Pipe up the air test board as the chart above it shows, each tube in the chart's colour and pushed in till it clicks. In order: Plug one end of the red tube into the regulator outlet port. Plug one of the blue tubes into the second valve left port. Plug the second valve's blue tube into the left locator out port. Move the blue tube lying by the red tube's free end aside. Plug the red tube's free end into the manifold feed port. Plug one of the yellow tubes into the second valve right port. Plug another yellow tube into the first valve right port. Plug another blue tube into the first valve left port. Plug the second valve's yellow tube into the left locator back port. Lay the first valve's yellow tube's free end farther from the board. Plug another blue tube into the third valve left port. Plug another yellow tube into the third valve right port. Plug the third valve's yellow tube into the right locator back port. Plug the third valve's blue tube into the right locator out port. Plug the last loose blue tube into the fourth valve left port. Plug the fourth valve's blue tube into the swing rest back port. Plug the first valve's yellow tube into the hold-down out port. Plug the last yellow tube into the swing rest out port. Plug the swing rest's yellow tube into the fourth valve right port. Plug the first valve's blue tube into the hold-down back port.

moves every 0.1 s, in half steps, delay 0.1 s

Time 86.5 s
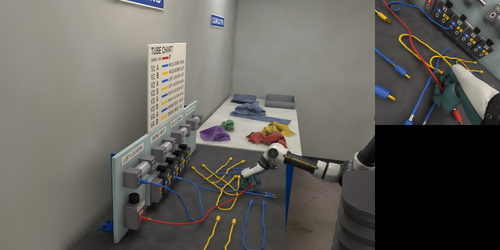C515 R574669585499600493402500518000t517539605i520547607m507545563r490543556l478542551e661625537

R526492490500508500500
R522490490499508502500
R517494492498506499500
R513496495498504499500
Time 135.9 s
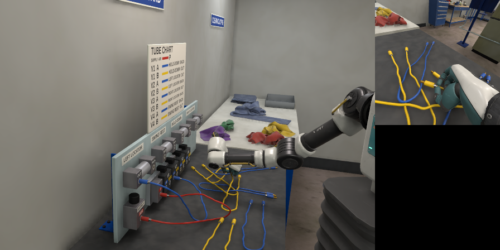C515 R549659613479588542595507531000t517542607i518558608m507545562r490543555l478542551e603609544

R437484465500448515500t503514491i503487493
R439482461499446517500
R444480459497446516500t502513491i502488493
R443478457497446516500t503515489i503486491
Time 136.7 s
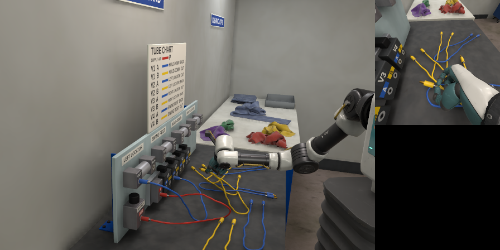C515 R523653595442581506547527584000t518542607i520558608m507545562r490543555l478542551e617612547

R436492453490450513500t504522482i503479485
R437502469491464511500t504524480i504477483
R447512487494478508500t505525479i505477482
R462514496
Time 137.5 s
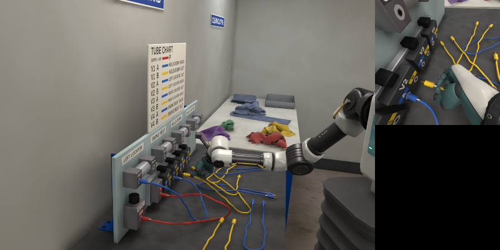C515 R509656589437577488524534591000t517542607i518558608m507545562r490543555l478542551e610613544

Rt503513491i503488493m500501499
hold
Rm500499501r500500501
hold
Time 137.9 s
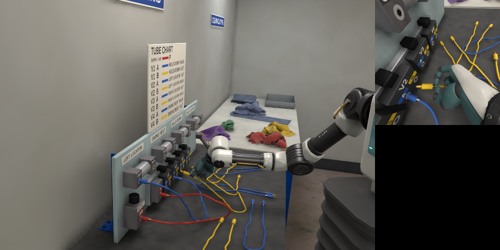C515 R509656589437577488524534591000t518542607i527555608m507546561r490543555l477543550e610613544

Ri493492495l501499501
Rm500500501
R500496500i496490494
Rt506512492i502488493
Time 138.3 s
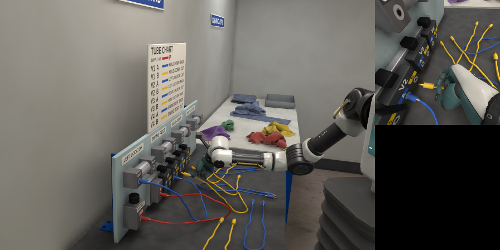C515 R509656589437577488524534591000t513543607i519557608m507545562r490543556l478542551e610613544

hold
hold
hold
hold
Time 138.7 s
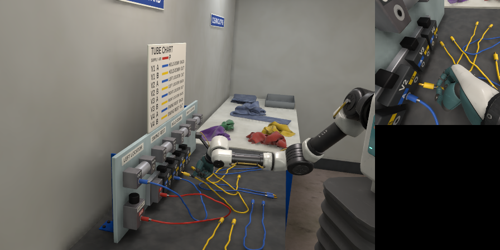C515 R509655589437577488524534591000t513542607i519556608m507545563r490543556l478542551e610613544

R502498501498504495500
R501500503496510489500
R498500504497512488500
R499500502497510488500
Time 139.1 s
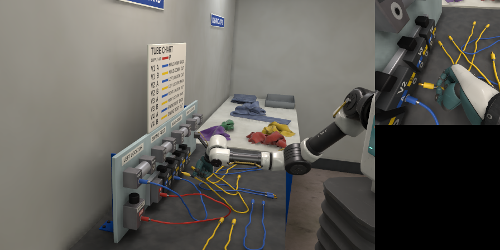C515 R509656590441580490531534589000t513542607i519556608m507545563r490543556l478542551e606612542

R500500500498508490500
hold
hold
hold
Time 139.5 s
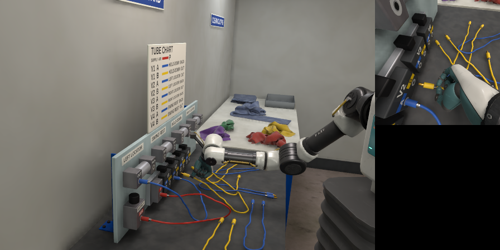C515 R509657590444582491535534587000t513542607i519556608m507545563r490543556l478542551e602611540

hold
R493498501
R485500504
R485500504
R490498502
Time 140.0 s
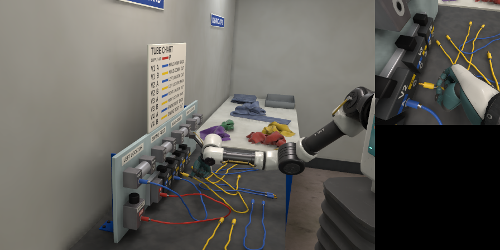C515 R506657591444582491535534587000t513542607i519556608m507545563r490543556l478542551e599610539

R493496501
R493494501
R493494501
R493496501
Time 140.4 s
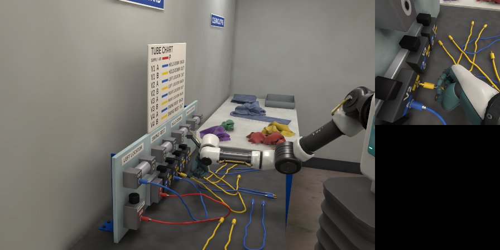C515 R505658592444582491535534587000t513542607i519556608m507545563r490543556l478542551e597609538

hold
R494492499t507515490i503486491
R494492499
Rm500500501r500499501
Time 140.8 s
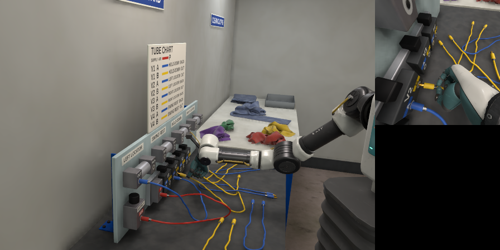C515 R505658592444582491535534587000t513543607i518556608m507545563r490543556l478542551e596609538

Rt507516489l501500501
Ri503485490m500499502r500499501
Rt507517488i503484490r500500501l501499502
Ri504484489r500500501
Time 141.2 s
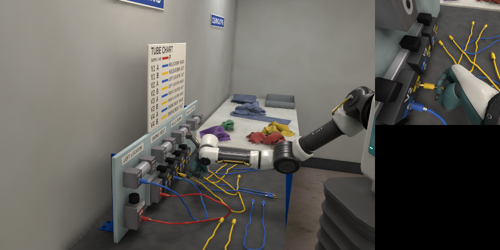C515 R505658592444582491535534587000t513543607i519557608m507544564r490542557l479541552e596609538

Rt507518487i503483489m500500501
R496490498
R502492495t508519486i504482488
R507492494
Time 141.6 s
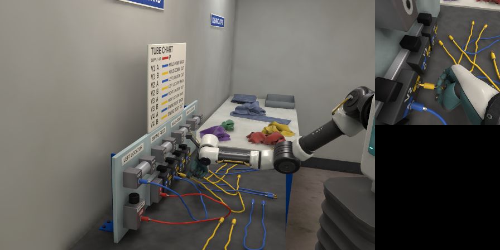C515 R505658592444582491535534587000t513543607i519556608m507544565r490542558l479541553e596609538

R507492494t508520485i504481487
R505492498t508521484i504481486m500500499l500501499
R503492499t508520486i504482488r500500499
R500494500t507516490i503486491m500501497r500501498l500501498
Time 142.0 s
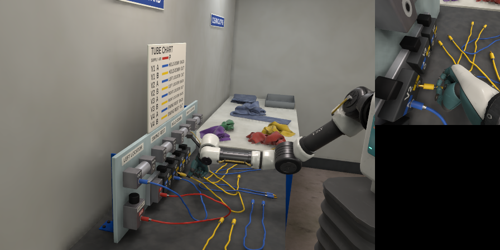C515 R505657592444582491535534587000t513542607i519556608m507544564r490542558l478541552e598609539

R496494500t506513492i502488493r500501498
R491496500
R491494500500500500500
R489490500t506516490i501486491
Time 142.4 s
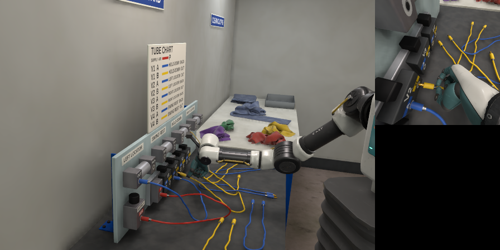C515 R505658592444583491535534587000t514542607i521556608m507545562r490543556l478542551e596609538

Rt506518487i501484489
Rt507520485i502481487
Rt508522483i504479485
Rt509524481i505477483
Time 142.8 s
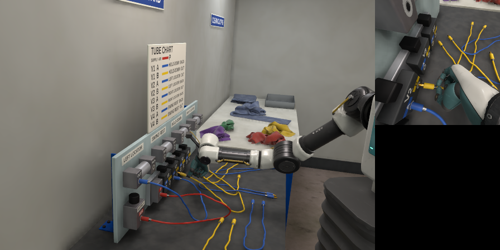C515 R505657592445583491535534587000t513543607i519556608m507545562r490543556l478542551e596608538

Rt509525479i505476481
hold
R490490498
hold
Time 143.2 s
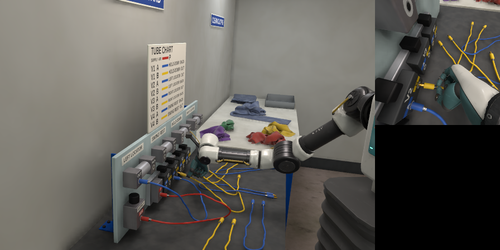C515 R505657592445583491536534587000t513543607i519556608m507545562r490543556l478542551e595608538

R497490497
R503490493
R505494494
R504498495
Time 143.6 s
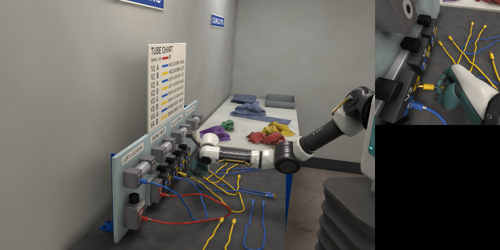C515 R505657592444582491535534587000t513543607i519556608m507545562r490543556l478542551e597609538

Rt508522483i504479485r500500499
R503498497t507519487i503483488m500501499r500501498l500501499
R498496499t506515491i502487492
R493496501t506514491m500500499
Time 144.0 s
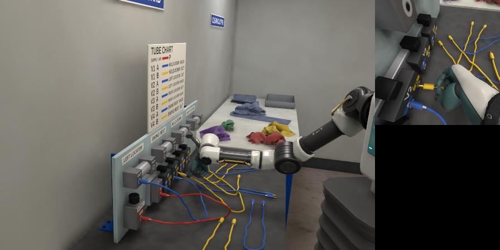C515 R505657592444582491535534587000t513543607i519556609m507546561r490544555l478543550e597609538

R491496500m500499500r499500500l500500501
R489494500t506515490i502486491m500499501r500499501
hold
Rt506514491i502487492m500500502r500499501l501499501
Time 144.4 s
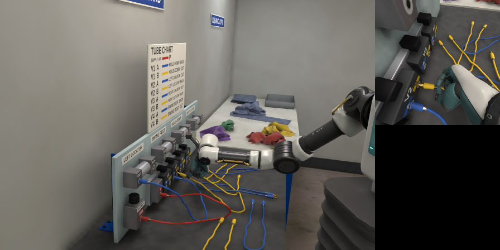C515 R505658592445583491535534587000t513543607i519556609m507545562r490543556l478543551e595608538

R492490499t506511493i502490494m500499503r500499502l501499502
Rm500499504r500499503l501498503
Rr500499503
Rm500500503l501499502
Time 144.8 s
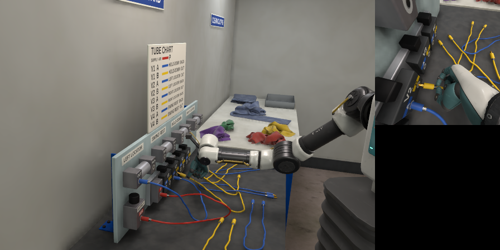C515 R505658592445583491536534587000t514543607i521556609m507544566r490542559l478540553e595609538

Rt504508495i499492496r500499502
R495488498t504506497i499495497m500500502r500499502l500500502
R502490496m500500502r500499502
R507490494t505507496i501494496r500500502l500500502
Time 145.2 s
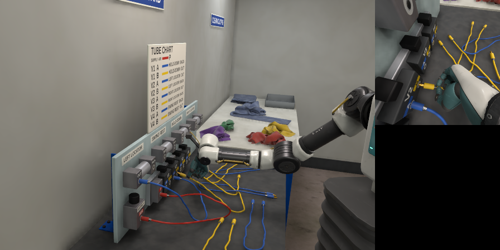C515 R505657592444582491535534587000t513542607i519557609m507544568r490541561l478540555e596609538

R509490495i501493496
R507488494t505507496
R505490498t505506497i501494497
R498490499
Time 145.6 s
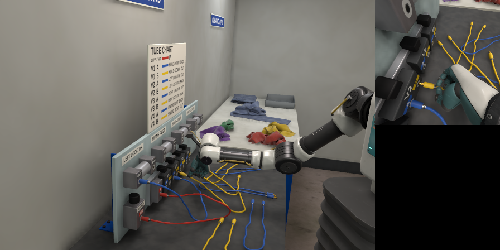C515 R506656591444582491535534587000t513542607i519557609m507544569r490541562l478540556e598610539

R494492499
R491494500
R493496501
R493494501
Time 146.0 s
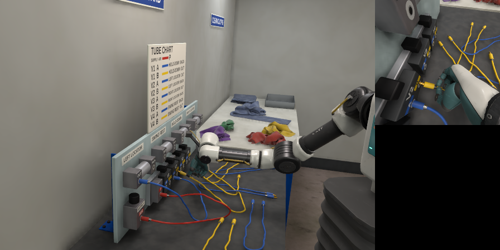C515 R505656592444583490535534587000t513542607i519557609m507544569r490541562l478540556e596609538

hold
hold
Rm500500501
hold
hold
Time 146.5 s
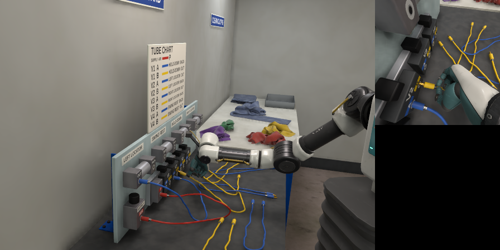C515 R505656592444583490535534587000t513542607i519557609m507544570r490541562l478540556e596608538

R500492496
R507492494
R507494494r500500501
R507498494
